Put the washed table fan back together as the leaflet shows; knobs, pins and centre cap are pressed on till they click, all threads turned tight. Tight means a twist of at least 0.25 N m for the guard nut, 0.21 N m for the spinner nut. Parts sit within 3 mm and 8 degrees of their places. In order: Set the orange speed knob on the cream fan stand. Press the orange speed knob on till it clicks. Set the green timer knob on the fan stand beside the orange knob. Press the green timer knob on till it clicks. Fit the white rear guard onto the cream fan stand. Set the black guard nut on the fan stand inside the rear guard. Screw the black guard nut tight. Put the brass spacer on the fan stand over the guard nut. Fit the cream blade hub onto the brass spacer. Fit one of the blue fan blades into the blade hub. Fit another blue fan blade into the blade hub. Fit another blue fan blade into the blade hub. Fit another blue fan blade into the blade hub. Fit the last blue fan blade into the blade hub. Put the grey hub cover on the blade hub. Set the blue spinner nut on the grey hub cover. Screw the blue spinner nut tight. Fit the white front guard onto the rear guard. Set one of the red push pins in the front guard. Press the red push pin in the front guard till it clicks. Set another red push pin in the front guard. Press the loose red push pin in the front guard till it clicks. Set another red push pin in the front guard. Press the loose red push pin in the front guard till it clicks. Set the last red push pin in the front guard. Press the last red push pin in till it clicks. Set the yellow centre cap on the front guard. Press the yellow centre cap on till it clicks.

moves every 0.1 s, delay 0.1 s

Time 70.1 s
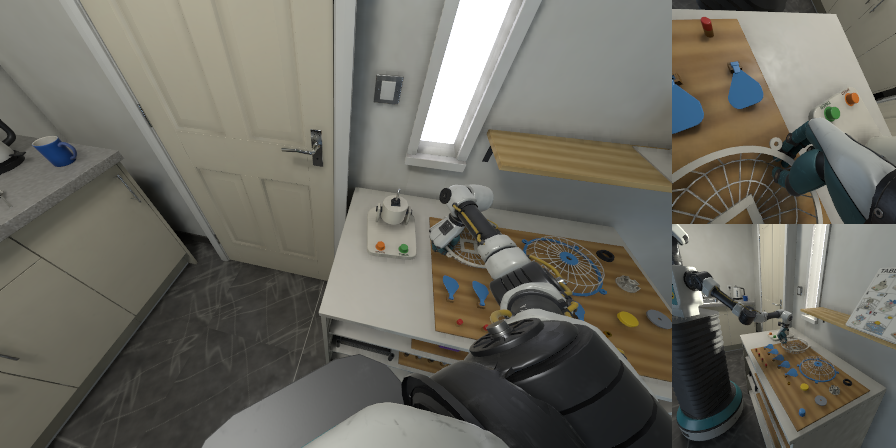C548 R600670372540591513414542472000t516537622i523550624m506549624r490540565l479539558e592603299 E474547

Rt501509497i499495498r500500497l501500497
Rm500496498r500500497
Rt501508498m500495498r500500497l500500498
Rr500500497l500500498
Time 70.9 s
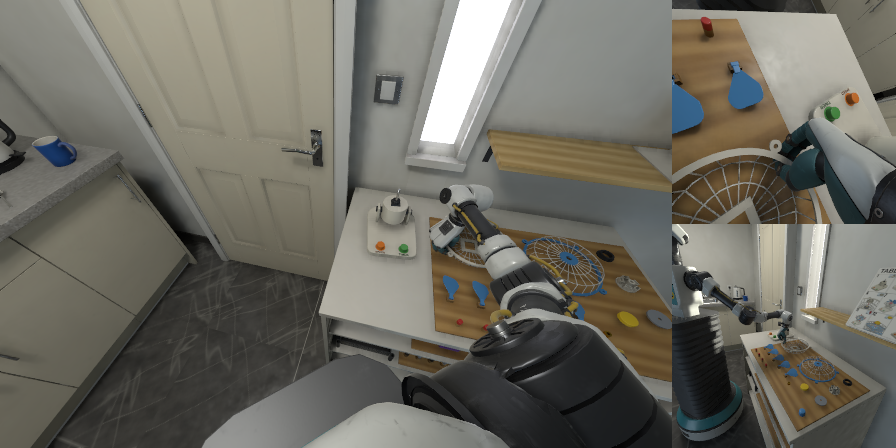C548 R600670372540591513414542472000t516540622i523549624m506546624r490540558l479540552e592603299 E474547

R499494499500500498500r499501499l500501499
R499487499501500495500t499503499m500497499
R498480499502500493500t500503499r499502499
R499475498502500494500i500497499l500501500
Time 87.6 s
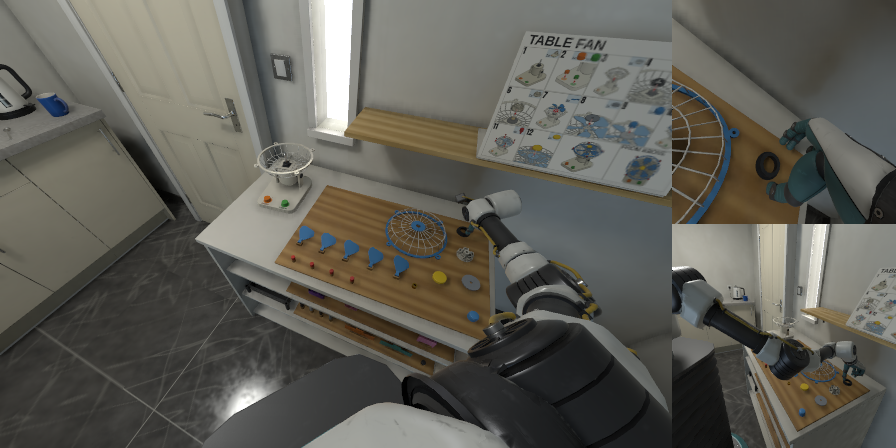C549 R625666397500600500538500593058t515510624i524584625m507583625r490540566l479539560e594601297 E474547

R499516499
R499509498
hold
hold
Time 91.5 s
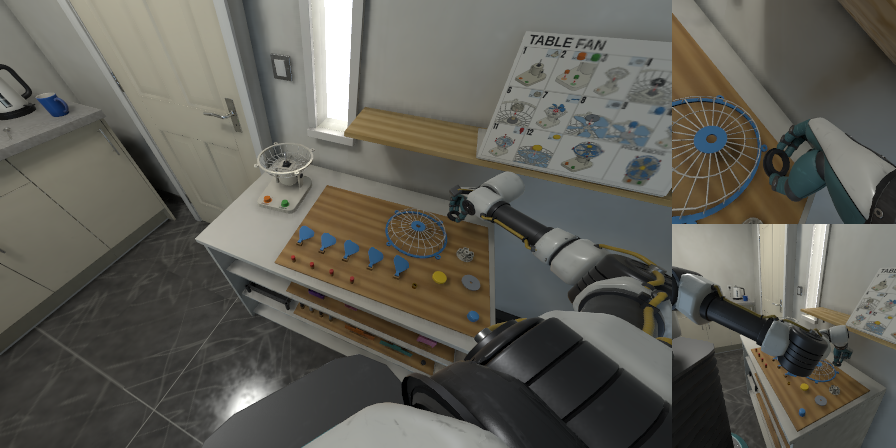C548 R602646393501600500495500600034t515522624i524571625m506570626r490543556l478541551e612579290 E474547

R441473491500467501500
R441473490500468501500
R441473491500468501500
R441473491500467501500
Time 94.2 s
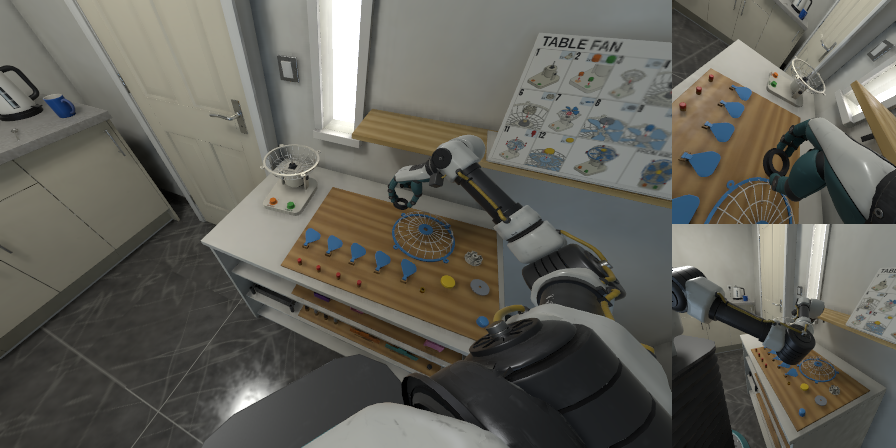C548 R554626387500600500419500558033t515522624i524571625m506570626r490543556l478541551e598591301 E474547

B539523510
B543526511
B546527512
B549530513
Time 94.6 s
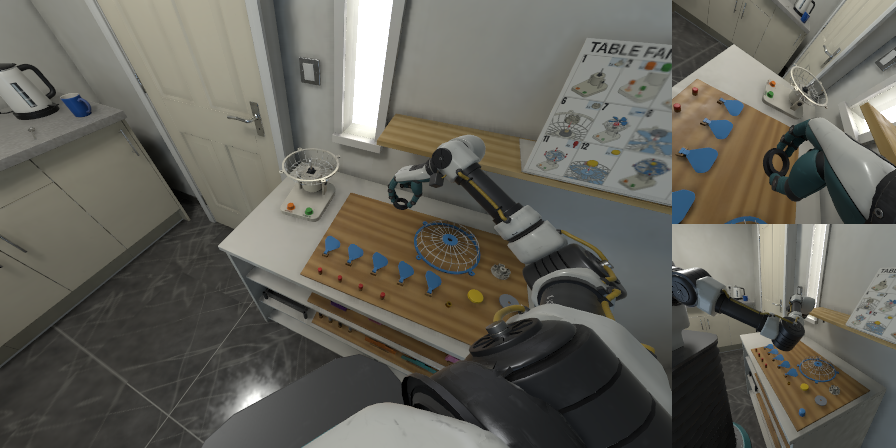C548 R555626386500600500418500558033t515522624i524571625m506570626r490543556l478541551e601590300 E474547

B552531514
B553532514
B554532514
B553532514
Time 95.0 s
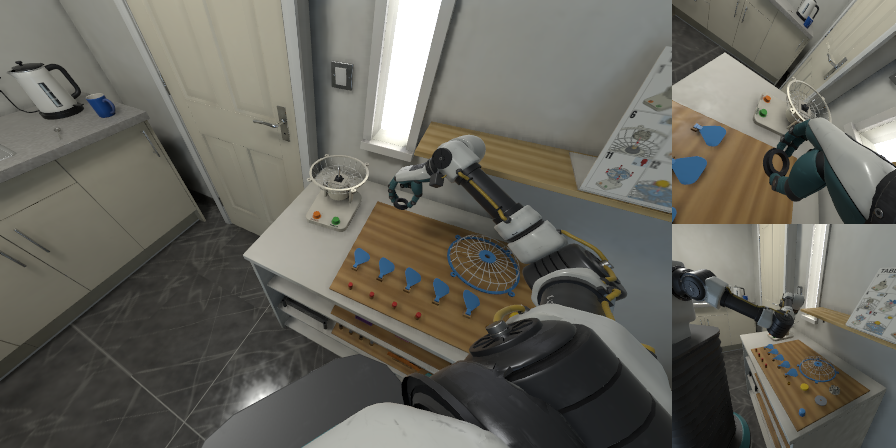C549 R555626386500600500419500558033t515522624i524571625m506570626r490543556l478541551e598590302 E474547

Rt500516497i498491498m501490496r500500499l500501500 B553531514
B552531514
B550529513
B547528512
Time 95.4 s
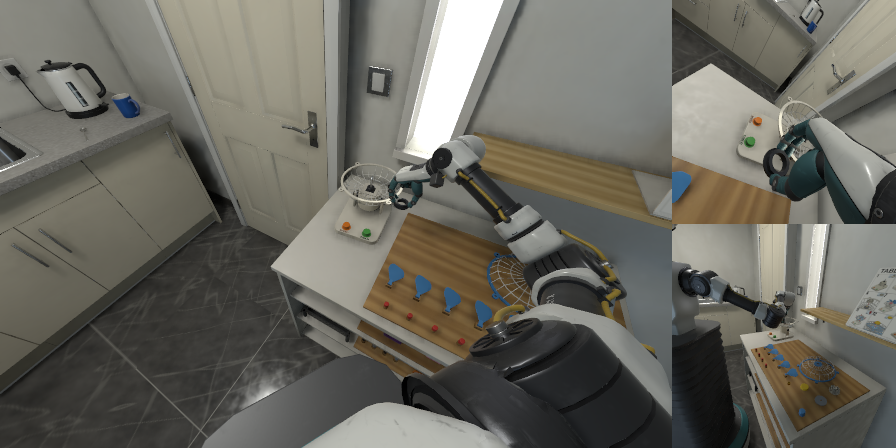C549 R555626386500600500419500558034t514521624i523570625m507570625r490543556l478542551e601590299 E474547

B544526511
B540524510
B535521509
B530518508
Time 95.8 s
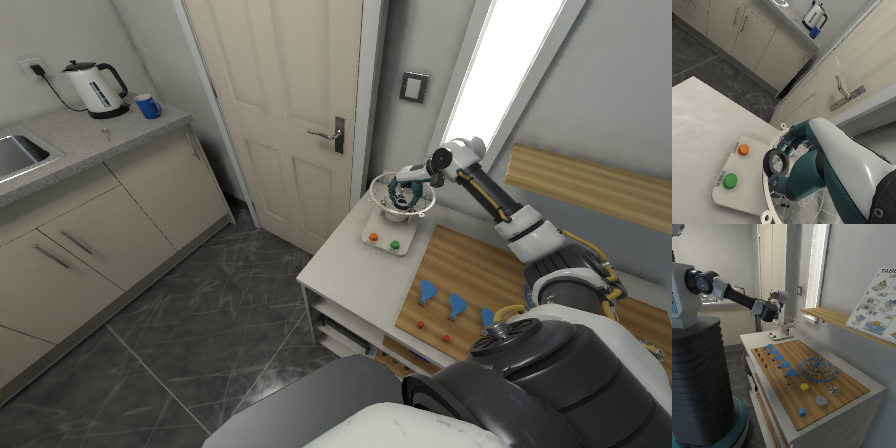C549 R555626386500600500418500558034t514521624i523570625m507569625r490543556l478542551e600590300 E474547

Rt502517496i499493498 B525515507
B519511505
B514508503
B508504502
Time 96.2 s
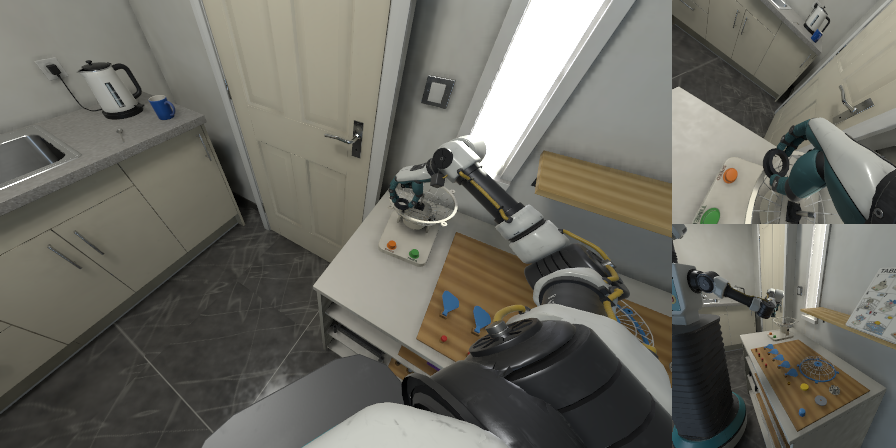C549 R556626386500600500418500558034t514521624i523570625m507570625r490543556l478542551e602590299 E474547

hold
hold
hold
hold
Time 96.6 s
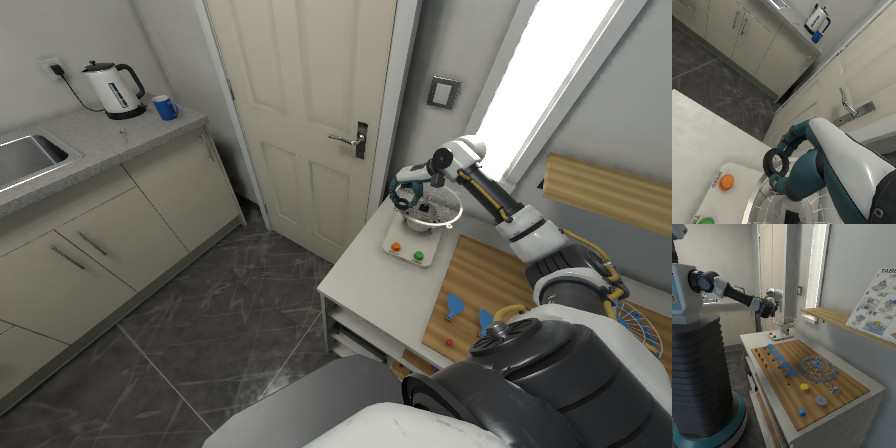C549 R556626386500600500419500558034t514521624i523570625m507570625r490543556l478542551e602590299 E474547

hold
R508497505500498500500
R519496511500495500500
R534494519500493500500t503517497m499490496
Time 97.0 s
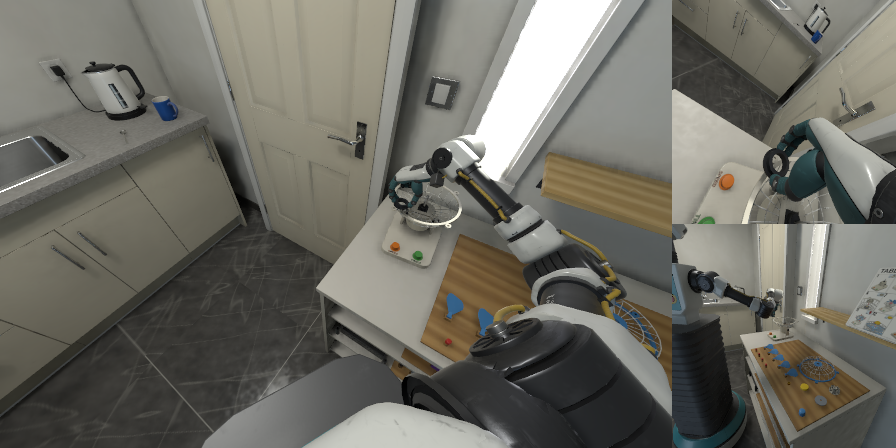C548 R557626387500600500418500557034t515521624i523570625m507570625r490543556l478542551e601590301 E474547

R541493523500491500500
R545494526500493500500
R543495525500495499500
R536497520500497499500
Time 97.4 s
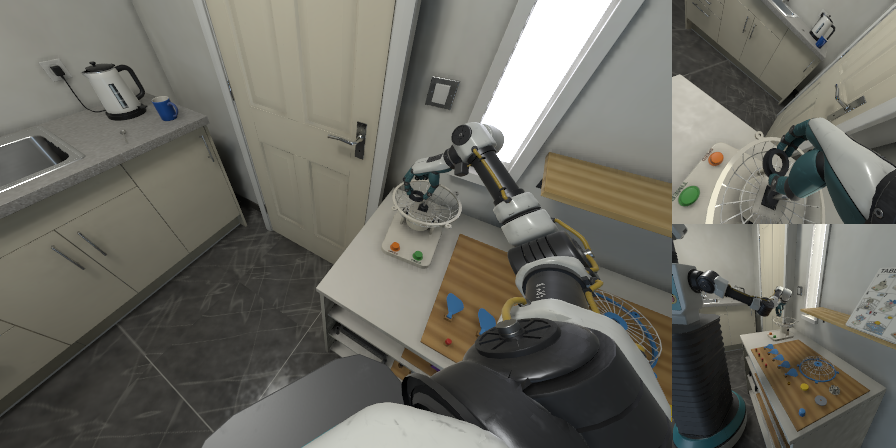C549 R572624397500600500413500549034t516521625i523570625m506569625r490543556l478542551e592588310 E474547

R527498514
R515498507t500517496
hold
hold
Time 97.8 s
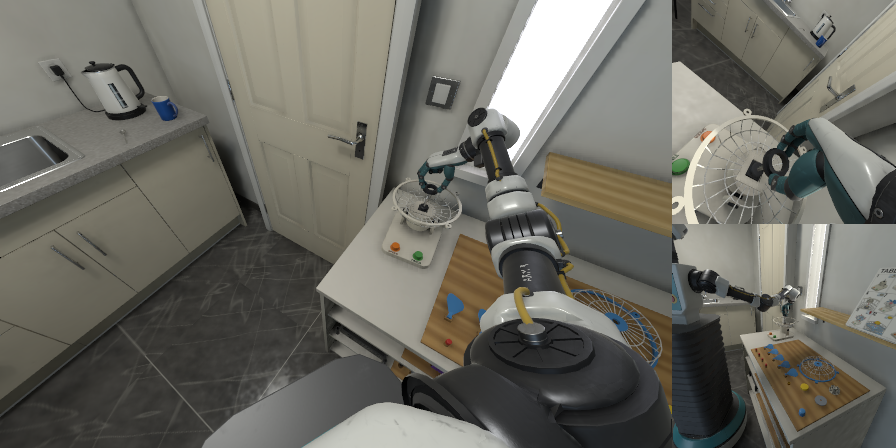C549 R581624402500600500412500547034t516521625i523570625m506569625r490543556l478542551e586585317 E474547

hold
hold
hold
R499497497
hold
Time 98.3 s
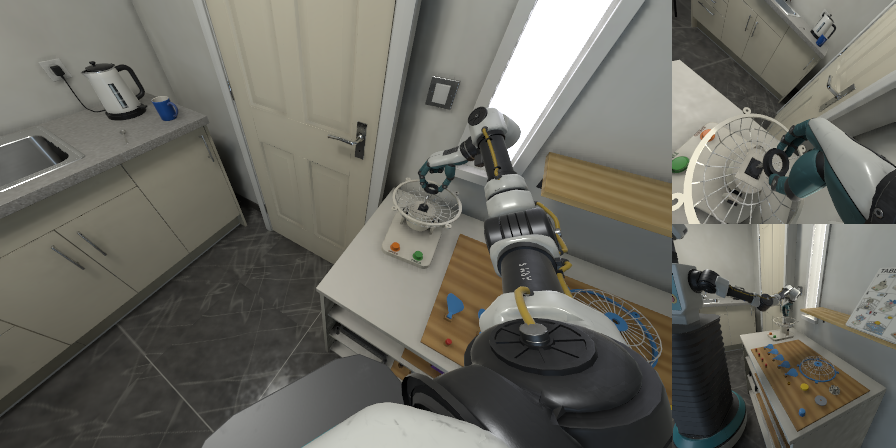C549 R581624402501600500412501547034t516521625i523570625m506569625r490543556l478542551e586585317 E474547

hold
hold
R498509497
R498520496
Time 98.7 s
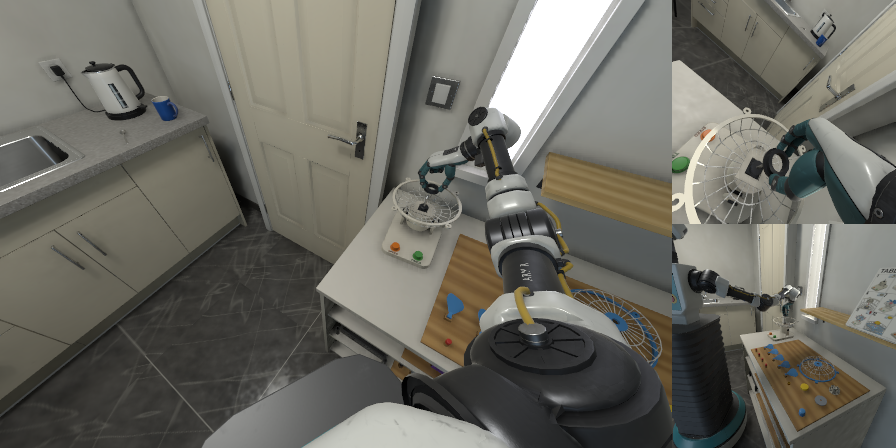C549 R581625402501600500412501547034t516521625i523570625m506569625r490543556l478542551e586585316 E474547

R497530496t499517496
R497530496
R497528496
R498524496501500501500
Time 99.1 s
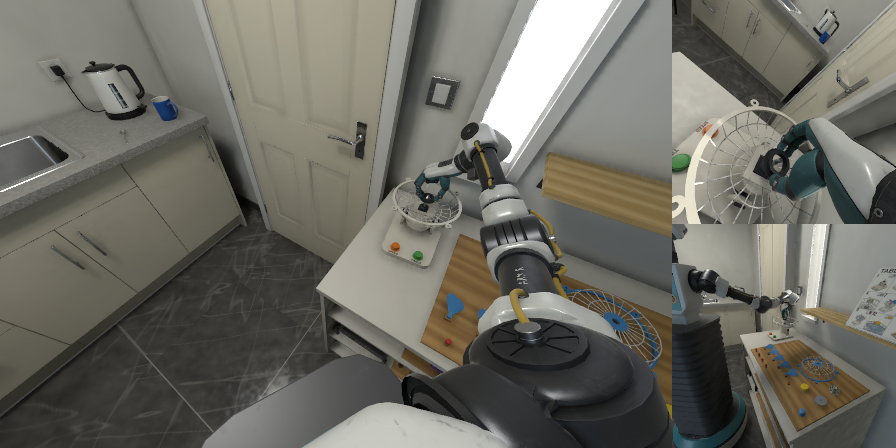C549 R580636401500600500412501547034t514521624i523570625m506569625r490543556l478542551e585589315 E474547

R498517497
R499512497
R499505498
R499501498500500499500t503517497
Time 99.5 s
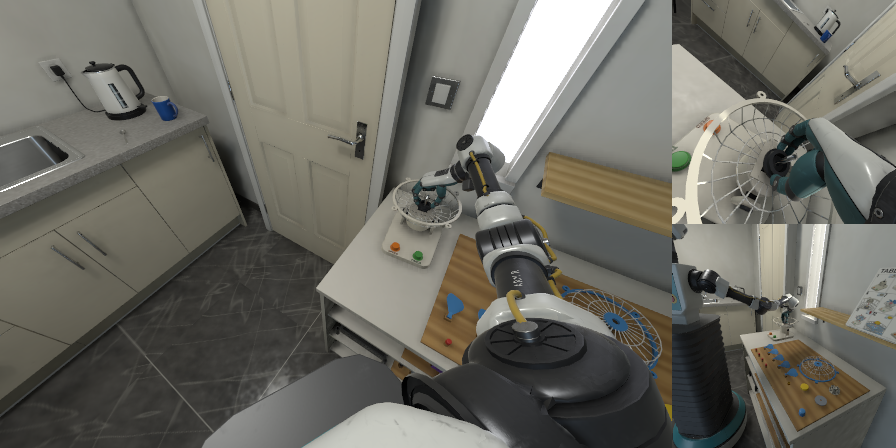C549 R580642401499600500412499547034t513521624i523570625m506570625r490543556l478542551e584591315 E474547

hold
hold
hold
R501498498500514500500
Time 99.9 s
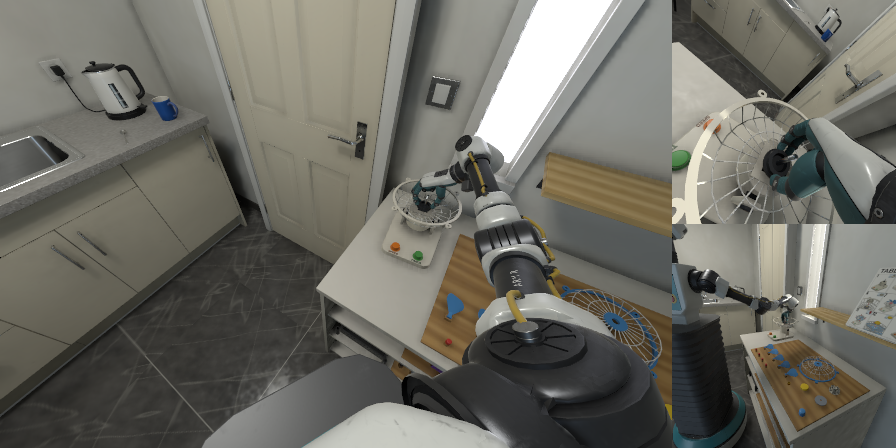C549 R580642401500600500412500547034t514521625i523570625m506570625r490543556l478542551e584591315 E474547

R501498498500528500500
R501498497500537500500
R500498497500540500500
R499498498500542500500
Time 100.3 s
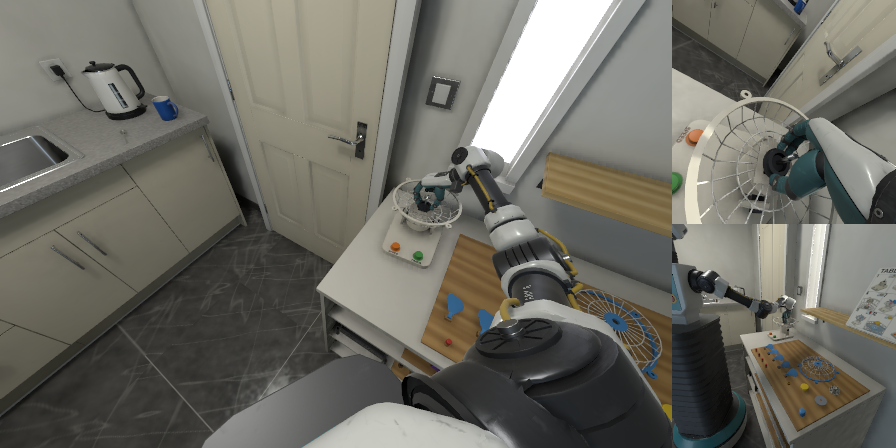C549 R581642401500600500436500577034t515522625i523571625m506570625r490543556l478542551e594595304 E474547

R499498498500543500500
R499498498501544500500
R498498498501546500500
R498498498501548500500
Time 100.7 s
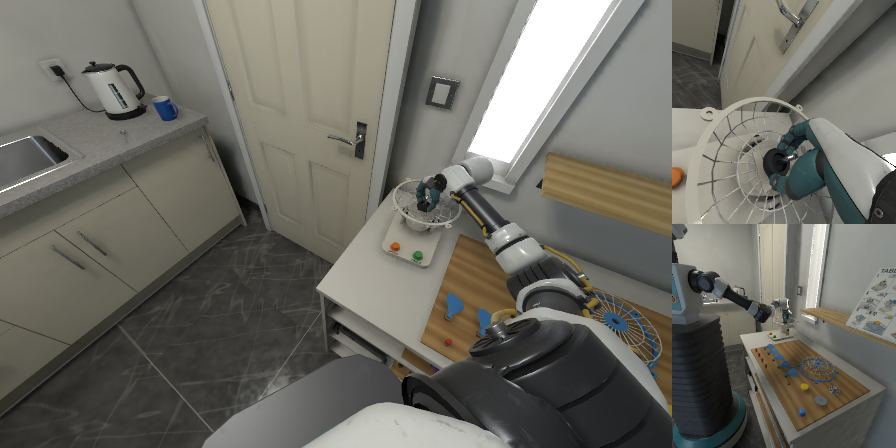C549 R581642401500600500487500599034t514522625i523571625m506570625r490543556l478542551e596600297 E474547

R499498498500553500500
R499498498500559500500
R499498498500563500500
R499498498500565500500
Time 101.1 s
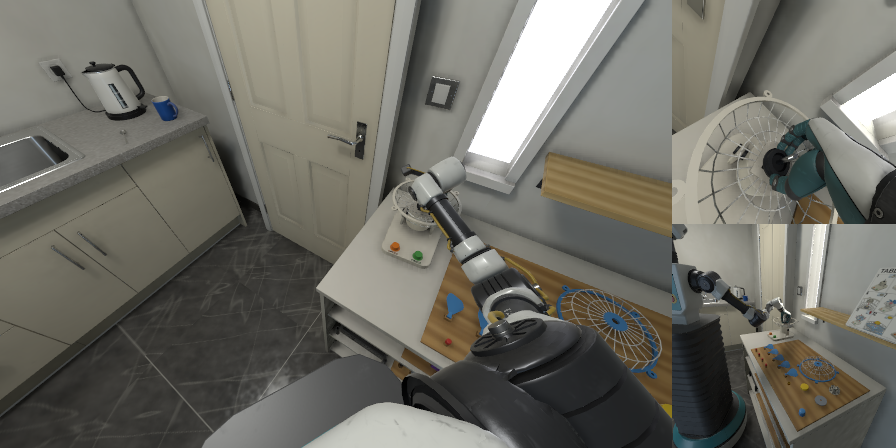C548 R581643400500600500556500583034t515522625i523570625m506570625r490543556l478542551e579611301 E474547

R498499498500565500500
R498499498500563499500
R498498498500555499500
R498498499500547500500
